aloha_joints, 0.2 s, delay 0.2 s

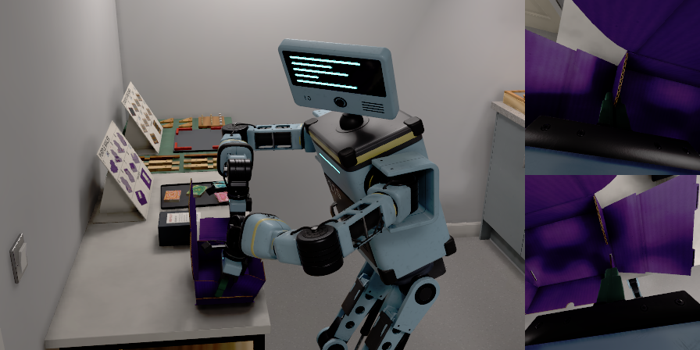R joints 106 30 -89 115 82 -90 95, 420 -90 101, 7 0 -100, -17 -99 -1, 0. L joints 104 37 -100 108 61 -70 69, 517 136 36, 35 -6 -93, -16 -99 0, 2. Torso joints 454. Base. Camera 761 1591 969, -23 -90 -37, -97 25 -1
[1.822, 0.641, -1.745, 1.893, 1.064, -1.223, 1.206, 0.02, 1.850, 0.524, -1.552, 2.010, 1.425, -1.579, 1.654, 0.00, 0.454, 0.000, 0.000, 0.000]

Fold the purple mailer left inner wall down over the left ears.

[1.811, 0.638, -1.749, 1.877, 1.082, -1.215, 1.192, 0.00, 1.810, 0.516, -1.594, 1.880, 1.379, -1.517, 1.539, 0.00, 0.455, 0.000, 0.000, 0.000]
